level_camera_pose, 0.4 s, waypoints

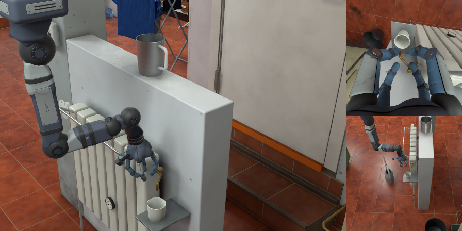R -98 992 1405, 17 98 7, -4 -6 100, 37, tips 0 -27 147, 27 0 147, 0 26 147, -26 0 147. Base. Camera 1886, 1 47 88, 100 -1 0
R475748601517598507496494600037t500500500i500500500m500500500r500500500 B500500500

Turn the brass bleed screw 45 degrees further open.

R485747615503600501482499598031t500503500i495500499m499497499r504500499
